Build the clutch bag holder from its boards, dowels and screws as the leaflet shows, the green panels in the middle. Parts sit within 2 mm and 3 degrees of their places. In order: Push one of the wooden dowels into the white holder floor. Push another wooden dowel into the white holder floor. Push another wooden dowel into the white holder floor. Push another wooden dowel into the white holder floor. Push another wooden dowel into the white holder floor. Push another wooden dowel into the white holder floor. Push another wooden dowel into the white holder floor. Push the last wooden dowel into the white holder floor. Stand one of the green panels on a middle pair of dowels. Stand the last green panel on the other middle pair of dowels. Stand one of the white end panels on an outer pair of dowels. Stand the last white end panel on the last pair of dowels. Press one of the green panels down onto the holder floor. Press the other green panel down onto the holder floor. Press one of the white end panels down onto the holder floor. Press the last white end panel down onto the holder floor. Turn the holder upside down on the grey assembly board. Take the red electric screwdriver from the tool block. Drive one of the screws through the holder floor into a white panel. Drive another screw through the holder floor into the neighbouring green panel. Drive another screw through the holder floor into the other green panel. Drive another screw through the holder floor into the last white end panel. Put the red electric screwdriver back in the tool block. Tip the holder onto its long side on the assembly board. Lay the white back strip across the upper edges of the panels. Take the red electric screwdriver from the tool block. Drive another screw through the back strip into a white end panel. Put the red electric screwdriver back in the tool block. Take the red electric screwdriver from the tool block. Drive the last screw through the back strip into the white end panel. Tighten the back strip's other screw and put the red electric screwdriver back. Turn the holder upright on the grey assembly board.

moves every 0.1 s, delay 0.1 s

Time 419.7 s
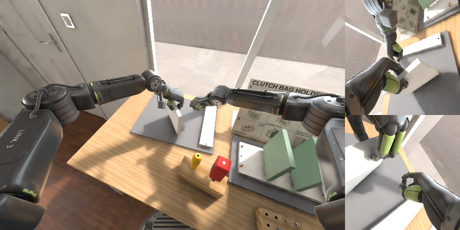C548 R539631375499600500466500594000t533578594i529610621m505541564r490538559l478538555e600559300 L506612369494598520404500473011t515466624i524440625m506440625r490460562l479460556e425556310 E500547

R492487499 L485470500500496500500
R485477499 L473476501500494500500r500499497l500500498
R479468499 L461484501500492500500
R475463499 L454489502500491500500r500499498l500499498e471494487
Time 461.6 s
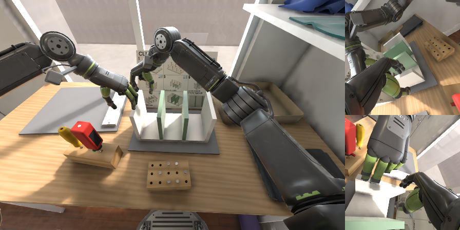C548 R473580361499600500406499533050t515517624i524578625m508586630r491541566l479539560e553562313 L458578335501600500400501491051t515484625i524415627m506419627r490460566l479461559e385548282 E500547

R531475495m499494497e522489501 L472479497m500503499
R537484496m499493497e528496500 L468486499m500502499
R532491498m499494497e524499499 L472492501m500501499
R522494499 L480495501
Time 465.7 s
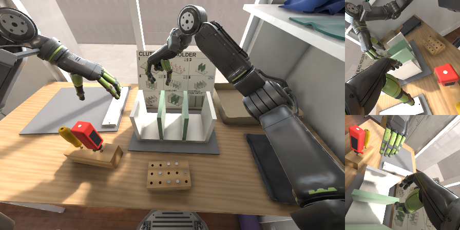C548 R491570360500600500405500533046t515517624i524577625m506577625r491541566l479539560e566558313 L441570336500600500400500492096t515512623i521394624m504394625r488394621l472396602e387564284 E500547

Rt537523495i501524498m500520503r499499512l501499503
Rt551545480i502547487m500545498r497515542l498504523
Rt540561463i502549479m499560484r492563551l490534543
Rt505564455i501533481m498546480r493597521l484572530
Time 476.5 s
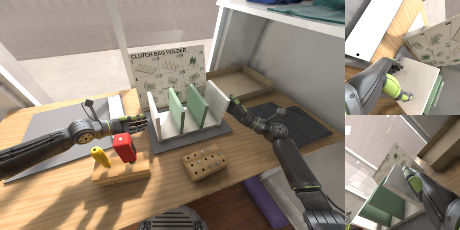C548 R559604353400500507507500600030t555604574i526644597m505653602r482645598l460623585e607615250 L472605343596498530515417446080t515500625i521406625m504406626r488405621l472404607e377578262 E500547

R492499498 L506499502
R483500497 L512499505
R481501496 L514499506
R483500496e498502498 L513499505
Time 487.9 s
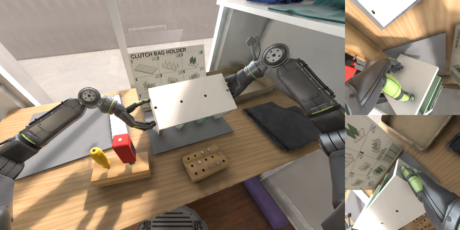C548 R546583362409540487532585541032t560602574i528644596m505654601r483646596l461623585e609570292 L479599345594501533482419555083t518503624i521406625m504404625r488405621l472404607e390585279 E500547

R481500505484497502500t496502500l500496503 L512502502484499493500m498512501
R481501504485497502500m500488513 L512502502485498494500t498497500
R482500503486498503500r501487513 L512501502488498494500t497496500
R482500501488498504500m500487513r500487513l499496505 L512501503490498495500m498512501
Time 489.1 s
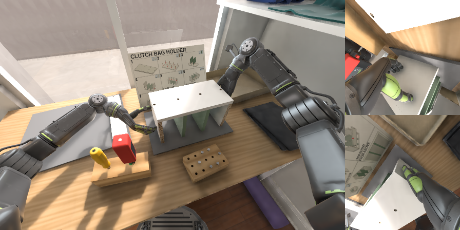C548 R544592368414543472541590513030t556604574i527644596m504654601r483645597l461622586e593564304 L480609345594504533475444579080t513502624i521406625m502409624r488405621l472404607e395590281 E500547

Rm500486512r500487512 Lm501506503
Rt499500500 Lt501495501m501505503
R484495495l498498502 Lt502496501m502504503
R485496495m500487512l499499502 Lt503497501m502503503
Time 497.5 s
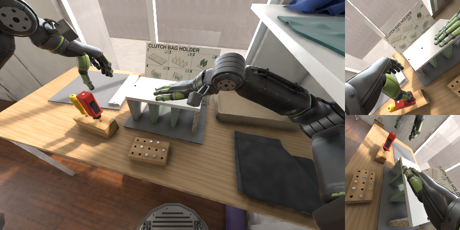C548 R507583333490599507423488562029t555604575i527643597m504653602r482645598l460620588e602564300 L442560346500600500463500407070t515496624i521411626m504411625r488410621l473408608e384552282 E500547

R516507499502501502500 L485498498
R527509498502501501500 L477501497
R534509496 L470504496
R538508495 L467507497
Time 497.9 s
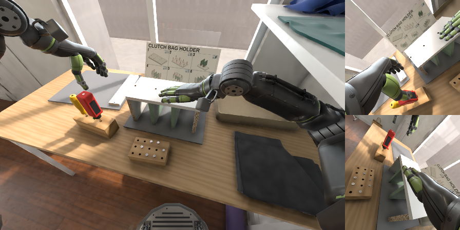C548 R515586333489599510423485563029t555604575i527643597m504653602r482645598l460620588e611567292 L434560346500600500463500407070t515496624i521411626m504411625r488410621l473408608e380553276 E500547

R537505495 L469509498
R529503496499500499500 L476511498
R520502497498500498500 L484510498
R510501498498500499500 L492506499
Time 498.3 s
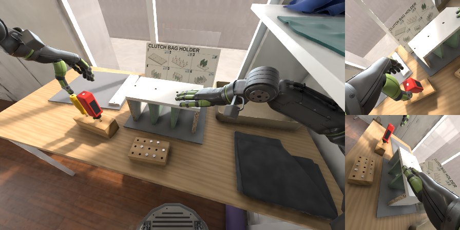C548 R529589331490599509423486563029t555604575i527643597m504653602r482645598l460620588e620567282 L422565346500600500463500407070t515496624i521411626m504411625r488410621l473408608e376555269 E500547

hold
hold
hold
L502508498
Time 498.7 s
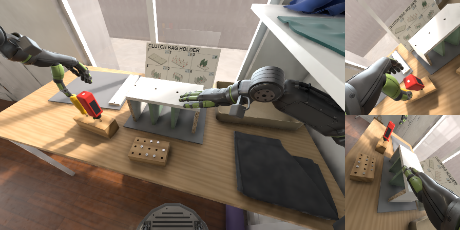C548 R531589331490599508423488563029t555604575i527643597m504653602r482645598l460620588e621567282 L421566346500600500463500407070t515496624i521411626m504411625r488410621l473408608e376555268 E500547

L502517498500501499500
L501525498
L501530499
L501533499
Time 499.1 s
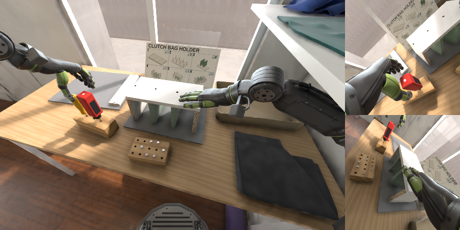C548 R531589331490599508423488563029t555604575i527643597m504653602r482645598l460620588e621567282 L421573345501600500462500407070t515496624i521411626m504411625r488410621l473408608e375557266 E500547

L500532499
L501527498
L500519498
L501510499
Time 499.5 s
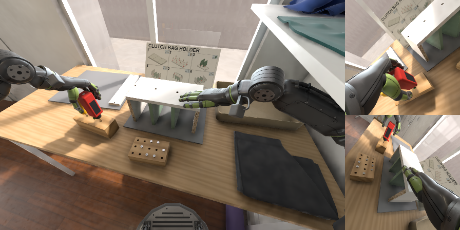C548 R531589331490599508423488563029t555604575i527643597m504653602r482645598l460620588e621567282 L421587345501600500462500407070t515496624i521411626m504411625r488410621l473408608e374560262 E500547

L501502499
L501499499
hold
Lt500494500i500504500m500505500r500505500l500506501
Ll500507501
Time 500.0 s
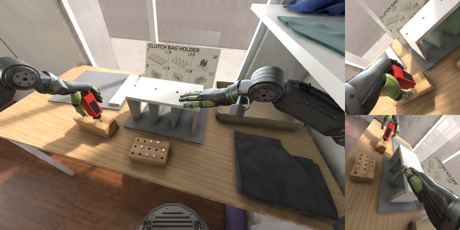C548 R531589331490599508423488563029t555604575i527643597m504653602r482645598l460620588e621567282 L421590345501600500462500407067t515495624i521412626m504412625r488411621l473410609e373561261 E500547

Lt500495500i500504500m500505500r500505500l500506500
Lt500495500i500504500m500505500r500505500l500504500
Lt500495500i500504500m500505500r500505500l500504500
Lt500496500i500504500m500505500r500505500l500505500
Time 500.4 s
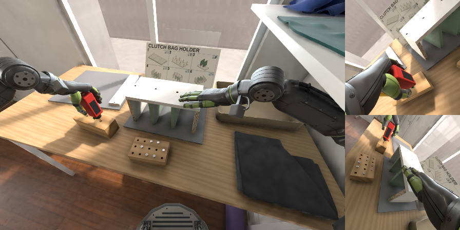C548 R531589331490599508423488563029t555604575i527643597m504653602r482645598l460620588e621567282 L421590345501600500462500407054t515487624i521417626m504419625r488418621l473418609e373561261 E500547

Lt500496500i500505500m500505500r500505500l500504500
Lt500496500i500505500m500505500r500505500l500504500
Lt500496500i500505500m500505500r500505500l500505500
Lt500496500i500505500m500505500r500505500
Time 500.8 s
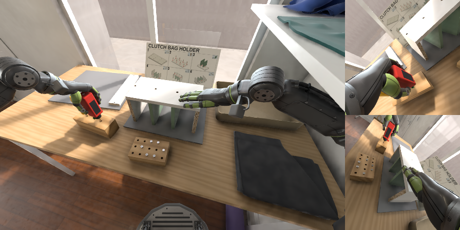C548 R531589331490599508423488563029t555604575i527643597m504653602r482645598l460620588e621567282 L421590345501600500462500407043t515483624i521423626m504426625r488424622l473424609e373561261 E500547

Lt500496500i500506500m500505500r500505500l500505500
Lt500496500i501506500m499500500r500505500l500505500
Lt500499500i500501500m500501500r500505500
Lt501486497i500506498m500504498
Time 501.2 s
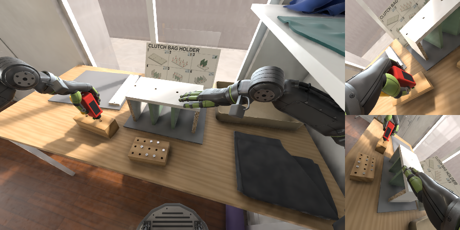C548 R531589331490599508423488563029t555604575i527643597m504653602r482645598l460620588e621567282 L421590345501600500462500407039t515482625i521427626m504427626r488430622l473430609e373561261 E500547

Lt502474493i499513496m500508497
Lt503466489i500518495m500510497r500505499
L501497499
L501488499i500519495m501511497l500501500
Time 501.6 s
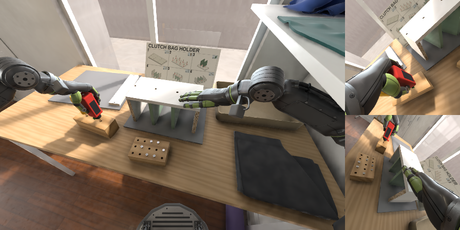C548 R531589331490599508423488563029t555604575i527643597m504653602r482645598l460620588e621567282 L421590345501600500462500407036t516479624i521428625m504428625r487432622l473431609e373561261 E500547

L501477500t502468489r501505499
L501468500l500501500e502491508
L501463499
L501462499
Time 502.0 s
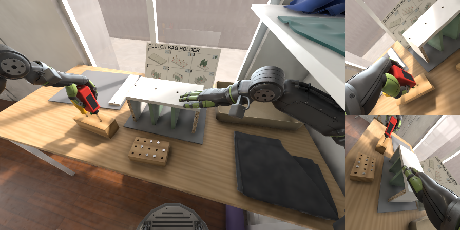C548 R531589331490599508423488563029t555604575i527643597m504653602r482645598l460620588e621567282 L421580345501600500462500407036t517479624i521428625m504428625r488432622l473432609e374559263 E500547

L503465499
L509469497500501500500
L518476492500502500500t500468489
L533485487500503500500
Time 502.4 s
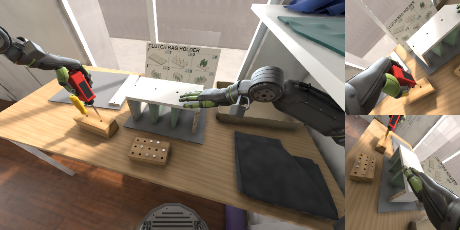C548 R531589331490599508423488563029t555604575i527643597m504653602r482645598l460620588e621567282 L425566344501600500461500408036t517479624i521428625m504428625r488432622l473432609e376555269 E500547

L547493483501505500500
L553499481501505500500
L553502480500504500500
L552505481500504500500e514497523
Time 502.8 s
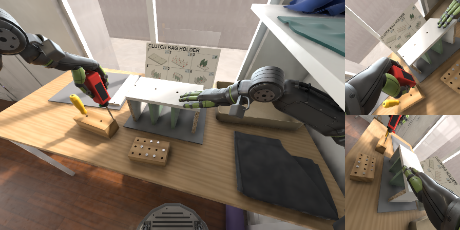C548 R531589331490599508423488563029t555604575i527643597m504653602r482645598l460620588e621567282 L446566336501600500455500411036t516479624i521428625m504428625r488432622l473432609e380555277 E500547

L552506481500504500500
L552507480500504500500
L552508480500504500500
L552509481500504500500
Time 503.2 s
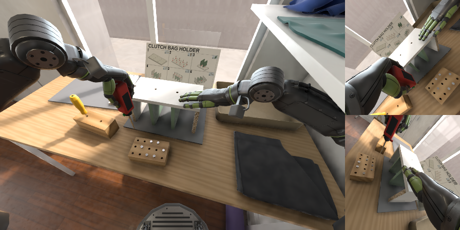C548 R531589331490599508423488563029t555604575i527643597m504653602r482645598l460620588e620567282 L466570329500600500450500413036t516479624i521428625m504428625r488432622l473432609e386555285 E500547

L550508481500505499500
L541507484500505499500
L530505488500504500500
L516501492
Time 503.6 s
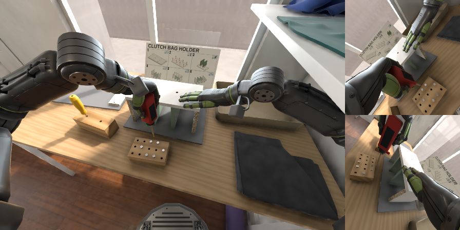C548 R530589331490599508423488563029t555604575i527643597m504653602r482645598l460620588e620567282 L486574322500600500444500417036t516479624i521428625m505428625r488432622l473432609e401555300 E500547

hold
L499498499
hold
Lt499468489i499519495r500506498
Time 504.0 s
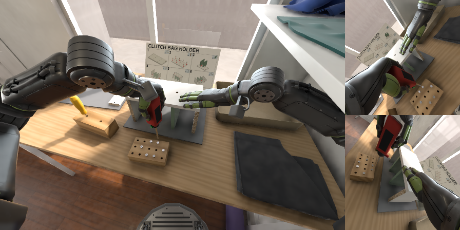C548 R530589331490599508423488563029t555604575i527643597m504653602r482645598l460620588e620567282 L488574321500600500444500417036t516479624i521428625m505428625r488432622l473432609e403555301 E500547

hold
hold
L499499499
hold
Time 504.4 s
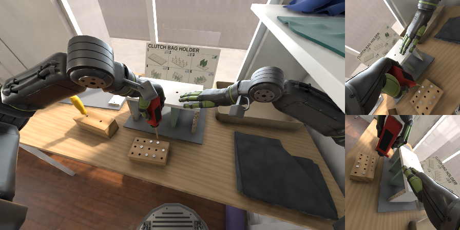C548 R530589331490599508423488563029t555604575i527643597m504653602r482645598l460620588e620567282 L488574321500600500444500417036t515479624i521428625m504428625r487433622l473432609e402555300 E500547

L499498499
hold
hold
L500502495
L501505491
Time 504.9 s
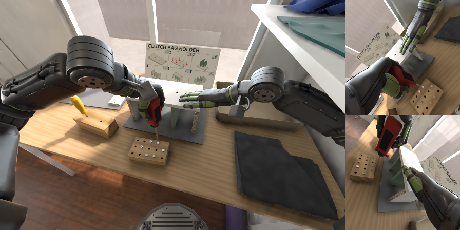C548 R530589331490599508423488563029t555604575i527643597m504653602r482645598l460620588e620567281 L487574321500600500444500417036t515479624i521428625m504428625r487433622l473432609e402555300 E500547

L501507492
Re501500500 L500506496e498501498
L499505499
L499505500
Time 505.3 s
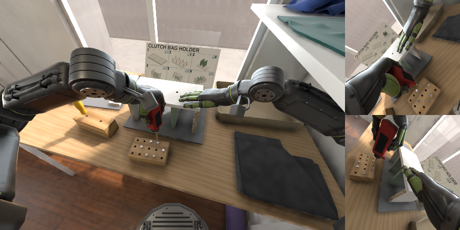C548 R530589331490599508423488563029t555604575i527643597m504653602r482645598l460620588e620566282 L488578319500600500444500417036t515479624i521428625m504428625r487433622l473432609e402556300 E500547

L500505500
L499507499
L499508499
hold
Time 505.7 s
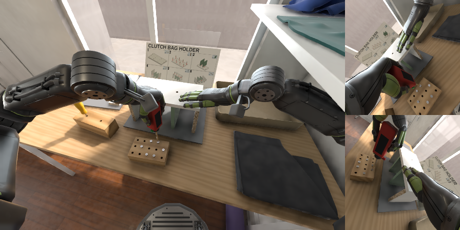C548 R530589331490599508423488563029t555604575i527643597m504653602r482645598l460620588e620566282 L488579320500600501444501417036t515479624i521428625m504428625r487433621l473432609e401557300 E500547

hold
L500504498
L500501498
L500496498
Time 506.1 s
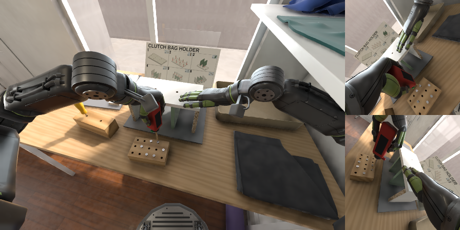C548 R530589331490599508423488563029t555604575i527643597m504653602r482645598l460620588e620566282 L488579320500600500444500417036t515479624i521428625m504428625r487433621l473432609e401557300 E500547

L499489498
L499482498
L500476498
L500472499
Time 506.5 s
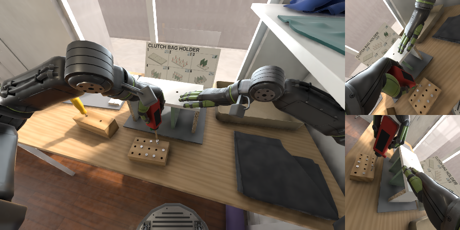C548 R530589331490599508423488563029t555604575i527643597m504653602r482645598l460620588e620566282 L488573319500600500444500417036t515479624i521428625m504428625r487433621l473432609e403553300 E500547

L500474499
L500478499
L500487499
hold
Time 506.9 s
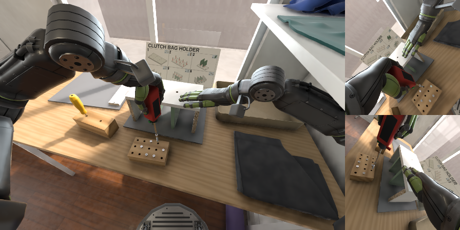C548 R530589331490599508423488563029t555604575i527643597m504653602r482645598l460620588e620566282 L488564319500600500444500417036t515479624i521428625m504428625r487433621l473432609e404548301 E500547

hold
R493504503500499500500
R488509506500497500500
R491518504 L499498499
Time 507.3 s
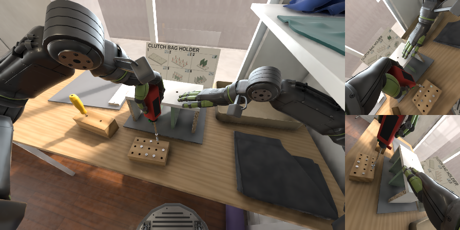C548 R529590332490599507422488562029t555604575i527643597m504653602r482645598l460620588e619567283 L488564319500600500444500417036t515479624i521428625m504428625r487433621l473432609e404548301 E500547

R497523501 L499497499
R500521498 L501492500
R500521498r500499501 L503485502
R500518499i500498503m500496505 L509474510
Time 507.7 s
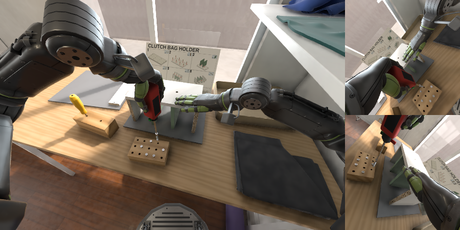C548 R527597334487599511422483560034t555604575i527646593m504658596r482648594l460620588e619571283 L488562320500600500444500417036t515479624i521428625m504428625r487433621l473432609e404548302 E500547

L515464519
Ri500496505r500495506l500502497 L521460524
Rm501494508r500494507l500502497 L525461527
Ri500495506m501493509r500493507l500502496 L527464529500500501500
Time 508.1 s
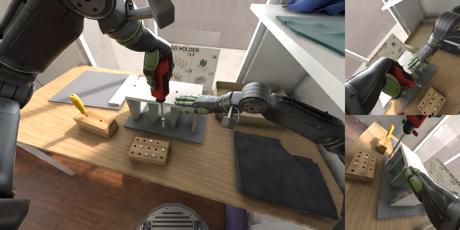C548 R527598334485598513422480560035t555604575i527648592m504659594r482649593l461621587e620572281 L497545329500600500444500417036t515479624i521428625m504428625r487433621l473432609e418536307 E500547

Ri500494507m501492510r500494507 L528466530
Ri500493508m500491511l499502496 L530469531
Ri500493508m500490512r500492509l499502495 L532473533t502467489r502506498
Ri500493508m501489513l500500499 L534478534
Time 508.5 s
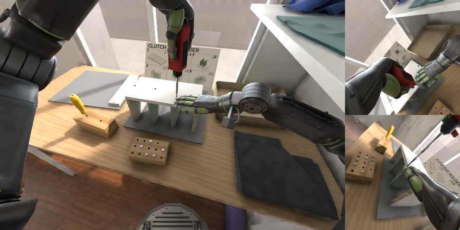C548 R527598334485598513422480560034t555604575i527647593m504658595r482648593l460622587e620572281 L509533341499600499443499418036t515479624i521428625m504428625r487433621l473432609e431529309 E500547

Ri500493508m501488513r500493508l500499500 L535482535
Ri500493508m501488514l500499501 L536490535e548484494
Ri500492508m501487514l499503496 L535499533e546485491
Ri499492509m501487514r500493508 L525508525e531491492
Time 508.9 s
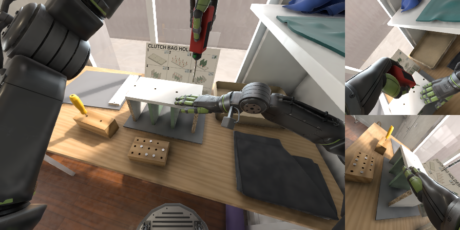C548 R526598334484598514422479560032t555604575i527645594m504657597r482646595l461620589e619572281 L528528357499600499443498418036t516479624i521428625m505428625r488432621l473432609e457520307 E500547

Rm500485516 L514513515501499499500e515497496
R500513497i499492509r500493508 L504508507e504500499
Rm500484516r500492509l500499501 Le501500501
Ri499491509m501483517l500502497 L499499501
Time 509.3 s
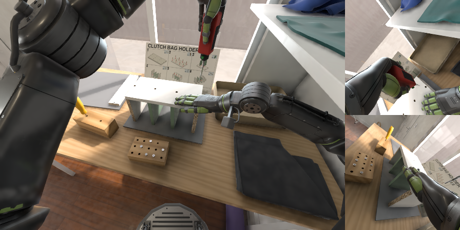C548 R526597334484598514422479560031t555604575i527644596m504656599r482646596l460621588e619572281 L532531361500600499444499417036t516479624i521428625m505428625r488433621l473432609e461519306 E500547

Rm501483517r501492508
Ri500492509m501483517 L499499500
Ri500492509m501483517
hold
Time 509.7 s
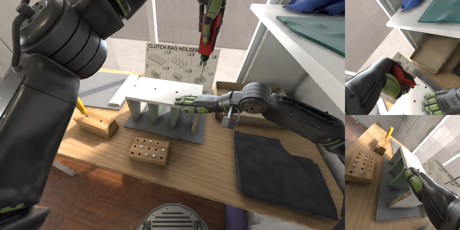C548 R526597334484598514423478559030t555604575i527643597m504655600r482644598l461621588e619572281 L532532361500600500444500417036t516479624i521428625m505428625r488433621l473432609e461519306 E500547

Rm501483516
Ri499493507m501484515r501494507
R502517497 L500501497
R502518497m502483516 L502504493e495498500
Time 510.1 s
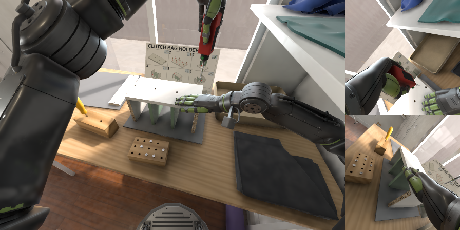C548 R526597334483598514423478559030t555604575i527643597m504655601r482644598l461621588e620572281 L532532361500600500444500417036t516479624i521428625m505428625r488432621l473432609e461519306 E500547

R501518497m502482517r501494506 L503506492e494497500
R501518496m501481517 L502505493e495497499
Rr501495505 L501506496e496499500
Rr501494506 L499506499e497499500
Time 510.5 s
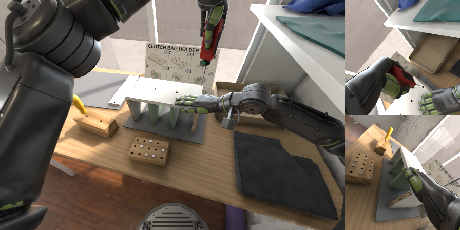C548 R526598334483597515423477559030t555604575i526644597m504655600r482645597l461621588e620572281 L533536358500600500444500417036t516479624i521428625m505428625r488433621l473432609e458519306 E500547

Rm502480518 L499506500e497498499
L499505500e497498499
Ri500492508m502479518l500499501 L499503500e498499499
Rm502479519l499502497
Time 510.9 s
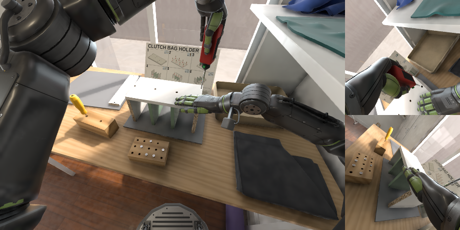C548 R526597334483597515423477559030t555604575i527643597m504655600r482645598l461620589e620572281 L533538358500600499444500417036t516479624i521428625m505428625r488433621l473432609e456518306 E500547

L499498499
Rm502479519
Rm502478519
Ri500493507
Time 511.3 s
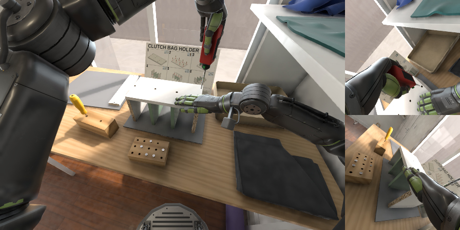C548 R526597334483597515423477560030t555604575i527643597m504655600r482645598l460621588e620572281 L534538358500600499444499417036t516479624i521428625m505428625r488433621l473432609e456518306 E500547

L499500500t502458483i499524493m500514496
Rm502477520r502495506 L499503500t503455481i499526492r501507498
L498505500t503454480e497499500
L498505500m500514495e497499500
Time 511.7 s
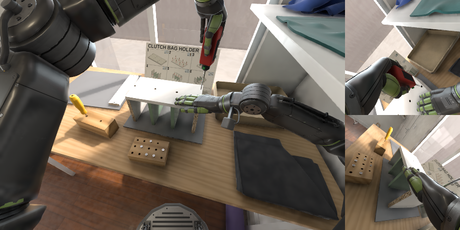C548 R526597334483597515423477560030t555604575i527643597m504654601r483645598l460621588e620572281 L534540358500600499444499417035t516479624i521428625m504428626r488433621l473432609e456518306 E500547

Rr501496505 L498504500e498500500
Rm502476520 L499503500
Ri499493507r501495505 L498501501
Rm502476521 L498501501
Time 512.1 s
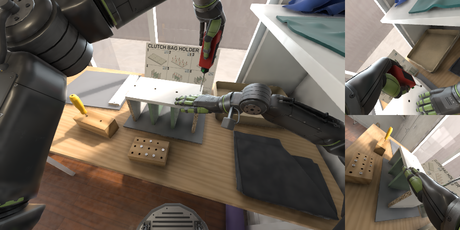C548 R526597334483597515423477560030t555604575i527643597m505654601r483645598l460621588e620572281 L533542358500600499444500417035t516479624i521428625m504428625r488433621l473432609e455519307 E500547

hold
Rm502475521r501496504 L498500500
Ri499494507r501495504
L499500500
